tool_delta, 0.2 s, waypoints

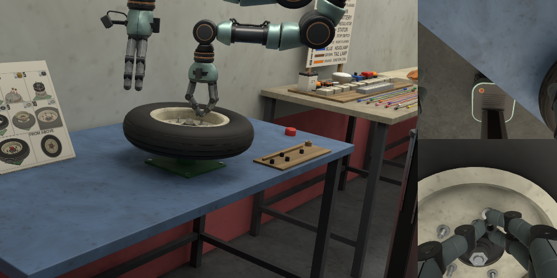R 11 369 1622, 4 100 -1, 94 -4 -35, 0, tips 0 -10 146, 12 7 147, -12 8 147. L -139 213 1212, 0 100 0, -1 0 100, 126, tips 0 75 145, 12 -74 147, -12 -74 147. Base. Camera 528, 2 27 96, 100 -9 0

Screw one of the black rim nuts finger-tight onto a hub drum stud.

R500499504496500500499t500510496i500492497m500492497 L500500500500500500500 B500500500
